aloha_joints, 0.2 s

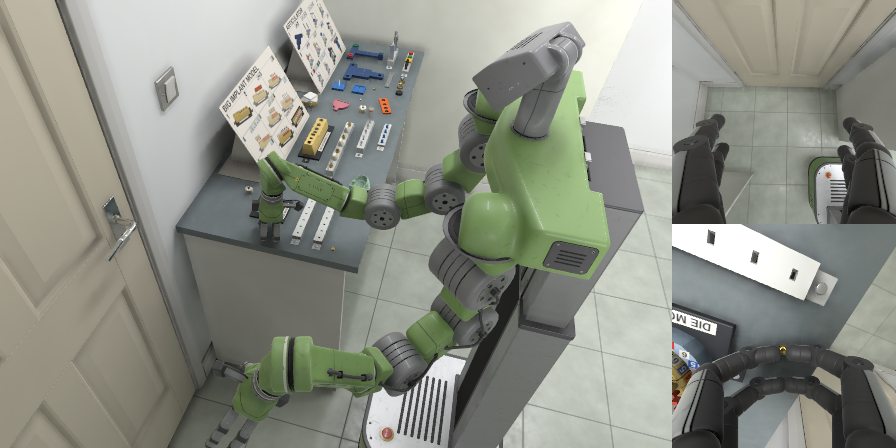R joints -7 21 26 66 131 136 24, 609 -119 5, 11 5 -99, -39 92 0, 4, tips 18 -10 131, 18 10 131, -18 6 129, -18 -6 129. L joints 47 -11 72 79 127 165 162, 443 459 180, 46 0 -89, 0 -100 0, 126, tips 18 74 147, 18 -74 147, -18 -74 147, -18 74 147. Torso joints 623. Base. Camera 191 809 1085, 16 -68 -71, -97 -26 3
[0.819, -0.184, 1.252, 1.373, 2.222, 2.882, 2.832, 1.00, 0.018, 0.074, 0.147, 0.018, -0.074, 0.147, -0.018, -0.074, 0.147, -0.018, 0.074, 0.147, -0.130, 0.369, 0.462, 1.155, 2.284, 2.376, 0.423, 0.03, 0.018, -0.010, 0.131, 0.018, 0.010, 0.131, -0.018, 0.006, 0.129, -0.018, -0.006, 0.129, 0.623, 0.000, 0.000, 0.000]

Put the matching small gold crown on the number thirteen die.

[0.819, -0.185, 1.252, 1.373, 2.222, 2.882, 2.831, 1.00, 0.018, 0.074, 0.147, 0.018, -0.074, 0.147, -0.018, -0.074, 0.147, -0.018, 0.074, 0.147, -0.131, 0.365, 0.498, 1.151, 2.246, 2.429, 0.386, 0.00, 0.018, -0.005, 0.128, 0.018, 0.001, 0.126, -0.018, 0.000, 0.126, -0.018, 0.001, 0.126, 0.623, 0.000, 0.000, 0.000]
